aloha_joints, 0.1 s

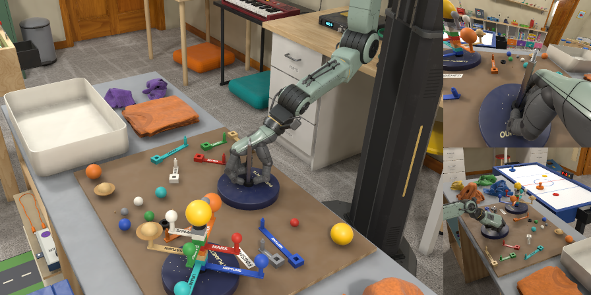R joints -38 -9 94 -18 -44 62, 467 287 793, 8 40 -91, 99 -13 3, 11, tips 23 33 128, 24 74 131, 8 53 81, -14 50 72. Torso joints 751. Base. Camera 691 1274 1543, -13 -84 -53, -99 16 0
[-0.668, -0.151, 1.637, -0.320, -0.761, 1.085, 0.10, 0.023, 0.033, 0.128, 0.024, 0.074, 0.131, 0.008, 0.053, 0.081, -0.014, 0.050, 0.072, 0.751, 0.000, 0.000, 0.000]

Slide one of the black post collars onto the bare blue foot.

[-0.668, -0.151, 1.637, -0.320, -0.762, 1.085, 0.10, 0.023, 0.032, 0.128, 0.024, 0.075, 0.131, 0.008, 0.053, 0.080, -0.014, 0.050, 0.070, 0.751, 0.000, 0.000, 0.000]
